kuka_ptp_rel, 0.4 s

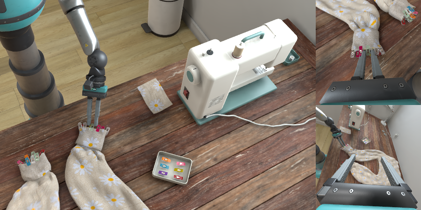R joints 47 45 -31 105 106 -81 110, 399 -60 444, 0 82 -57, 90 25 35, 80. L joints -44 -7 19 102 -118 32 -76, 186 208 27, 68 -16 -72, -23 -97 0, 14. Torso joints 399. Camera 810 302 1136, -52 12 -85, 12 99 6

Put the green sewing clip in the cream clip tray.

L: PTP_REL {A1 0.05, A2 0.05, A3 0.03, A4 -0.01, A5 -0.01, A6 0.02, A7 0.04}
L: GRIP(8.9)
